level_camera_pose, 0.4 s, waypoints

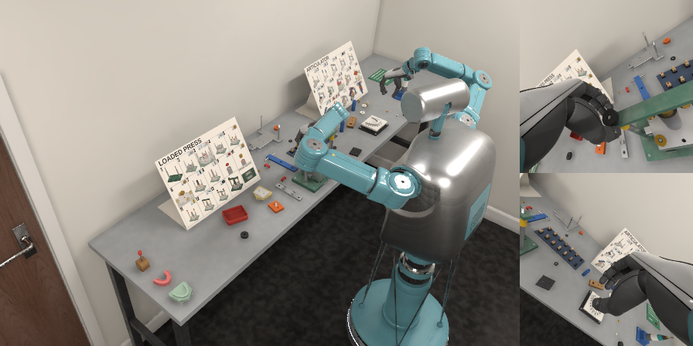R 566 1091 1839, 0 100 0, -75 0 66, 28, tips 15 25 124, 23 69 125, 7 68 126. L 196 1176 1563, 0 100 1, 92 0 -39, 31, tips 15 -23 124, 24 -69 125, 6 -69 125. Base. Camera 1388, 0 64 76, 100 0 0
R642773710500600500425500566028t500500500i500500500m500500500 L549794641500600501592500461031t500500500i500500500m500500500 B500500500

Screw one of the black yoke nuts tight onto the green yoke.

L549794641500600500591500541031i500500501
